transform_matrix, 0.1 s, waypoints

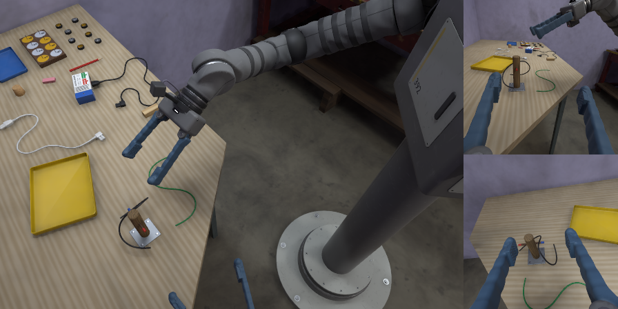R 666 128 1003, 55 66 -51, 77 -64 0, 80. L 495 338 934, 57 -82 -7, -82 -57 -8, 124. Camera 432 475 1588, 6 -56 -83, -99 -11 0
right matrix: 0.327 0.767 0.552 0.666 0.393 -0.641 0.659 0.128 0.859 0.002 -0.512 1.003; gripper: 0.080
left matrix: -0.027 -0.820 0.571 0.495 -0.104 -0.566 -0.818 0.338 0.994 -0.081 -0.070 0.934; gripper: 0.124

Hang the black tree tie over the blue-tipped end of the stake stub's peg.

right matrix: 0.332 0.769 0.546 0.666 0.397 -0.639 0.659 0.127 0.856 -0.002 -0.517 1.005
left matrix: -0.026 -0.820 0.571 0.495 -0.104 -0.566 -0.818 0.338 0.994 -0.081 -0.070 0.934
